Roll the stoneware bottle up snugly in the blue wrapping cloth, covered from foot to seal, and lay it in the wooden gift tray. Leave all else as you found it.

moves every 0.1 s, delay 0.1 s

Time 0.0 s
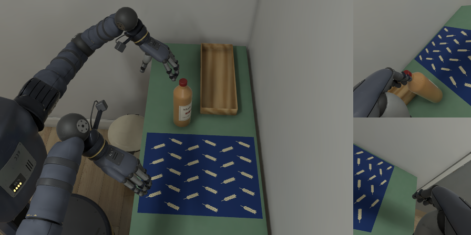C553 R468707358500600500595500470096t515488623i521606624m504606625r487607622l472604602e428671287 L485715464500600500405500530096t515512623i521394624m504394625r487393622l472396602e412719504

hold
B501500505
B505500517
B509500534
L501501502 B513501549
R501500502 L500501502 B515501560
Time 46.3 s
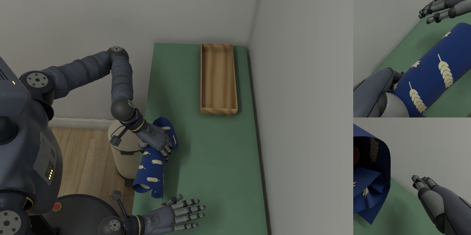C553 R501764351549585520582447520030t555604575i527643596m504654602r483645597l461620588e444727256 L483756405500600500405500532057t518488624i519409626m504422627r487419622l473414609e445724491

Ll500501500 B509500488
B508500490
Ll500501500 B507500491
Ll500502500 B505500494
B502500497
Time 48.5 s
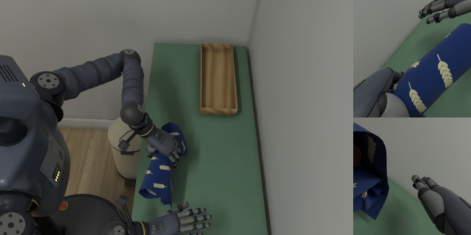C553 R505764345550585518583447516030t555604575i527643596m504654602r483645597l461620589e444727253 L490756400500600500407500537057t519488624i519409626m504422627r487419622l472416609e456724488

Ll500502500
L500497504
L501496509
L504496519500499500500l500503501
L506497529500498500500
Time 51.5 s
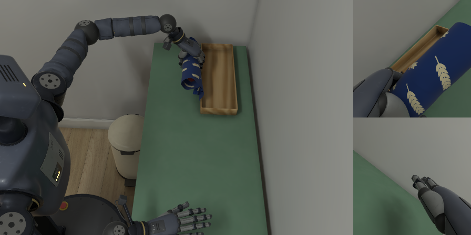C553 R505764345550585518583447516030t555604575i527643596m504654602r483645597l460621588e444727253 L517759518500600500402500518055t520487624i519412625m503423628r487419622l472416609e415711513

hold
hold
Ll500502500
hold
Rl500499501
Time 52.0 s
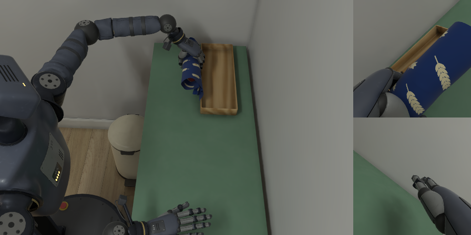C553 R505764345550585518583447516030t555604575i527643596m504654602r483645597l460621588e444727253 L517759518500600500402500517055t520487624i519412625m503423628r487419622l472416609e415711513

Rl500502497 Ll500503500
hold
Ll500504501
hold
hold
Ll501502500
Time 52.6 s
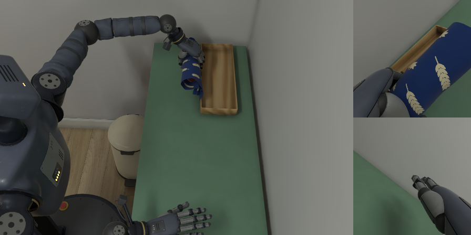C553 R505764345550585518583447516030t555604575i527643596m504654602r483645597l461621588e444727253 L517759518500600500402500517055t520487624i519412625m503423628r487419622l472416609e415711513

L501496499
L505496498
L512496498l500503501
L521497498
L528497497501500499500
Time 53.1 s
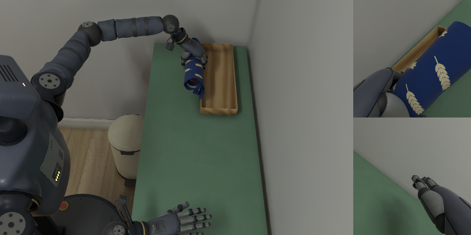C553 R505764345550585518583447516030t555604575i527643596m504654602r483645597l461621588e444727253 L521759518500600500402500517055t520487624i519412625m503423628r487419622l472416609e418712512

L532497496l500501500
L531499497
L527502497r500505499
L523506498l500502500
L520507498
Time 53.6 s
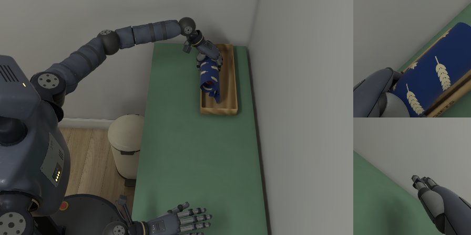C553 R505764345550585518583447516030t555604575i527643596m504654602r483645597l461621588e444727253 L537761517500600500402500517055t520487624i519412625m503423628r487420622l472416609e436716505

L517507498
L512507498l500503500
L508507499
L505508499
Rl500499501 L504508499l500504501
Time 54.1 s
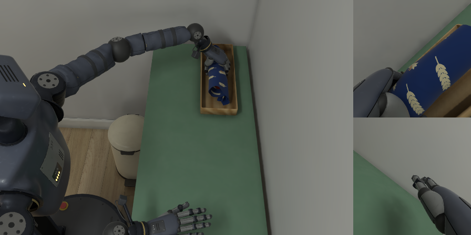C553 R505764345550585518583447516030t555604575i527643596m504654602r483645597l461621588e444727253 L545768516500600500402500517055t520487624i519412625m503423628r487420622l472416609e446718498

Rl499502497 L504507499
L503505499
Lr501505500l500503500
hold
L499499500500500500500
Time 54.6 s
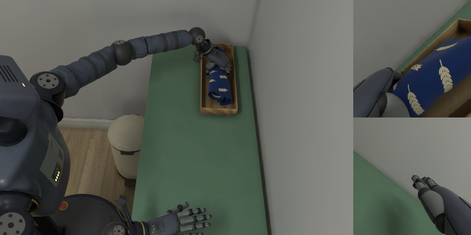C553 R505764345550585518583447516030t555604575i527643596m504654602r483645597l460621588e444727253 L547771516501600501401501517054t520487624i519412625m502424627r488422622l472417609e449720496

Lr500505499l500504501
hold
hold
Ll500503500
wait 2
Ll500504501
hold
L500497500501500500500
Ll500503500
Ll500502500
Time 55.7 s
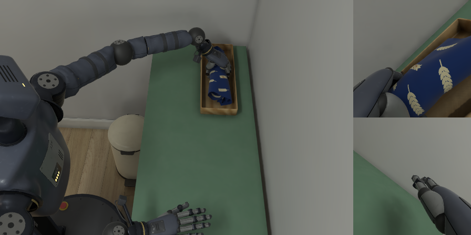C553 R505764345550585518583447516030t555604575i527643596m504654602r483645597l460621588e444727253 L547771516501600502402501517054t520487624i519412625m503425627r487422622l472417609e448720496

Rl500499501 Ll500503500
Rl500502497 L500496499501500500500
hold
L499497500l500504501
hold
L499496499501500500500
Ll500503500
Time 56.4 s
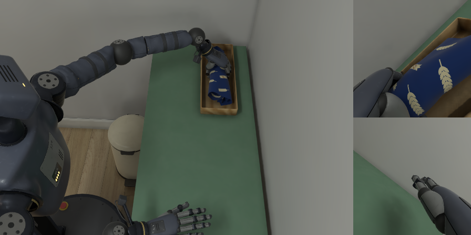C553 R505764345550585518583447516030t555604575i527643596m504654602r483645597l461621588e444727253 L547771516501600503402501517054t520487624i519412625m503425628r487422622l472417609e448720496

hold
hold
L500499499499500500500t499463491m502517495
L500500499498500500500t497471495i502510501m502514496r500501500l500500501
L499501499498500501500t495493501i502500501m501496499r500490501l501496500
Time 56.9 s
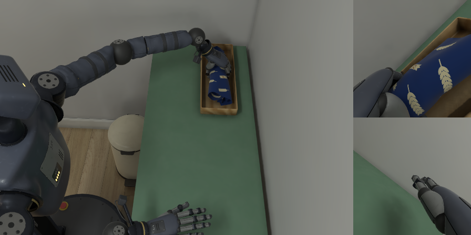C553 R505764345550585518583447516030t555604575i527643596m504654602r483645597l461621588e444727253 L547771516501600503401501517053t521487624i519412625m503425627r487422622l472417609e448720496

L499501499498500501500t495513501i502493500m501483498r500483500l500488498
Lt495517500i501492499m501484499r500483499l500491498
Lt498517499i501493499m500483498r500490499
Lt499508500i500497500m500492499l500497498
Lt500501500
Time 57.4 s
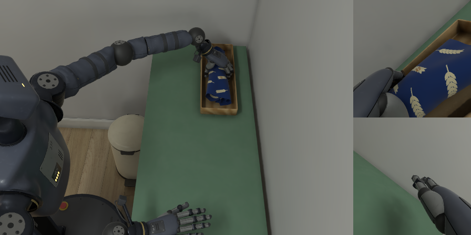C553 R505764345550585518583447516030t555604575i527643596m504654602r483645597l461621588e444727253 L546772516501600500401501517084t515503624i521403625m504406626r487403621l473405607e449720495

Li500501500
Li500501500
hold
Rl500499501
Rl499502497 L500500500
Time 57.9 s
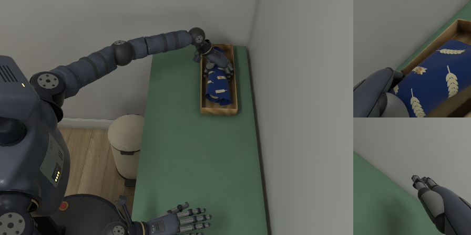C553 R505764345550585518583447516030t555604575i527643596m504654602r483645597l461621588e444727253 L546772516501600500401501517086t515504624i521403625m504403625r487402622l473405607e449720495

hold
hold
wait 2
L500496500
Rl500502497 L500491500
L500482500
